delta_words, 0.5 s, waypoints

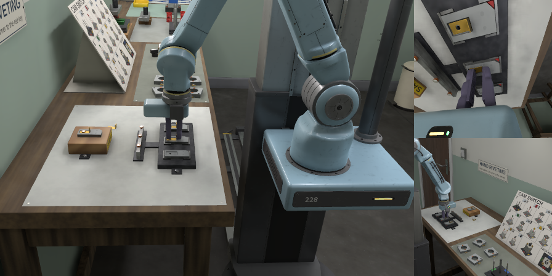R -53 475 892, 0 100 0, 100 0 7, 13. Camera 510, 2 48 88, 100 -5 0

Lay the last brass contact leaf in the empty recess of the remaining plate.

R left 2 up 14 away 3 tipaway 0
